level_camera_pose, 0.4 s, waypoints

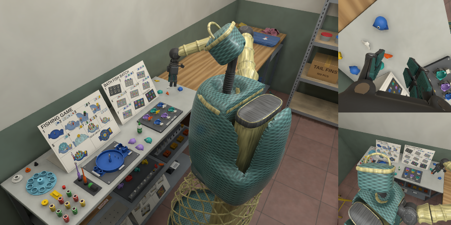R 55 1020 1696, -5 100 -2, 15 -1 -99, 60. Camera 1137, 2 61 79, 100 -3 0
R514755674495600498515499401060

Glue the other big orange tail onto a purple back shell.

R510769680500600499520499402060
